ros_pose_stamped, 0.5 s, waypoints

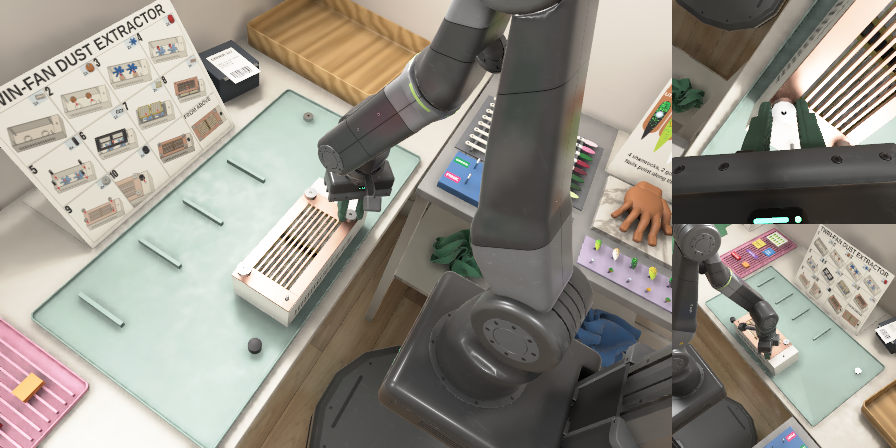R 373 -119 95, 0 0 -100, 73 69 0, 24. Base. Camera 205 380 790, 21 -54 -82, -85 -51 12
pose: {position: {x: 0.3730, y: -0.1186, z: 0.0955}, orientation: {x: 0.395, y: 0.919, z: -0.001, w: 0.001}}
gripper: {position: 0.0238}
base: {forward: 0.0000, left: 0.0000, turn_left: 0.000}

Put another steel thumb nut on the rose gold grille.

pose: {position: {x: 0.3727, y: -0.1182, z: 0.0941}, orientation: {x: 0.799, y: 0.601, z: 0.001, w: 0.002}}
gripper: {position: 0.0091}
base: {forward: 0.0002, left: 0.0000, turn_left: 0.000}
